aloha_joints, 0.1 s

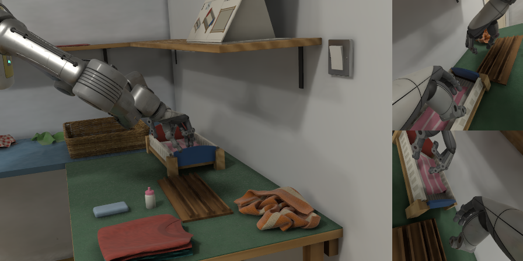R joints 49 45 -83 104 4 -54 62, 649 -122 138, 28 -18 -94, 82 55 14, 36, tips 14 25 134, 25 77 136, 7 77 135, -11 43 71. L joints 36 39 -57 104 34 -53 36, 624 91 137, -3 -10 -99, -83 55 -3, 36, tips 14 -25 134, 26 -77 136, 7 -77 135, -11 -43 71. Torso joints 846. Base. Camera 253 -1503 517, 30 93 -22, 95 -32 -7
[0.636, 0.683, -1.000, 1.819, 0.601, -0.931, 0.628, 0.35, 0.014, -0.025, 0.134, 0.026, -0.077, 0.136, 0.007, -0.077, 0.135, -0.011, -0.043, 0.071, 0.848, 0.783, -1.447, 1.810, 0.061, -0.946, 1.083, 0.35, 0.014, 0.025, 0.134, 0.025, 0.077, 0.136, 0.007, 0.077, 0.135, -0.011, 0.043, 0.071, 0.846, 0.000, 0.000, 0.000]

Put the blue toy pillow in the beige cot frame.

[0.676, 0.653, -1.058, 1.850, 0.707, -0.922, 0.539, 0.38, 0.014, -0.023, 0.134, 0.026, -0.078, 0.136, 0.007, -0.078, 0.135, -0.011, -0.043, 0.071, 0.819, 0.925, -1.488, 1.903, 0.016, -0.847, 0.979, 0.40, 0.014, 0.022, 0.134, 0.025, 0.079, 0.136, 0.007, 0.080, 0.135, -0.011, 0.044, 0.071, 0.847, 0.000, 0.000, 0.000]
